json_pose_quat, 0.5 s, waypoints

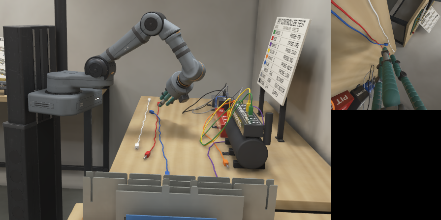R 418 240 949, -60 54 -59, -80 -49 35, 28. Base. Camera 1033 -1457 1347, -33 92 -23, 94 34 3
{"arm": {"position": [0.418, 0.240, 0.949], "rotation": [0.065, -0.740, 0.499, 0.447], "gripper": 0.028}, "base": [0.000, 0.000, 0.000]}

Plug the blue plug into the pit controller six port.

{"arm": {"position": [0.346, 0.320, 0.903], "rotation": [0.061, -0.695, 0.520, 0.494]}}
